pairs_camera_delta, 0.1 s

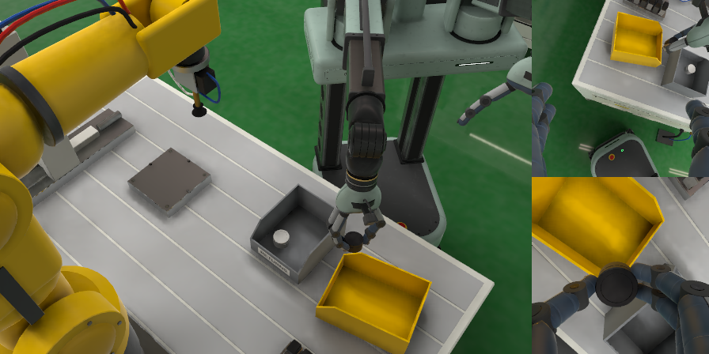R 182 132 1080, -1 81 58, -98 10 -16, 31, tips 0 -30 145, 12 18 146, -12 20 146. L 448 -81 975, -33 85 42, -89 -42 15, 126, tips 0 75 145, 12 -74 147, -12 -74 147. Camera 1087, -4 -63 -77

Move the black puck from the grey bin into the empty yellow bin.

R: position x=+31 y=+31 z=-9 rotation rx=+5.3 ry=+9.9 rz=+9.3 grip=-15 thumb thumb_x=+0 thumb_y=+17 thumb_z=-5 index index_x=+0 index_y=-12 index_z=-4 middle middle_x=+0 middle_y=-13 middle_z=-4 | L: position x=+0 y=+0 z=+0
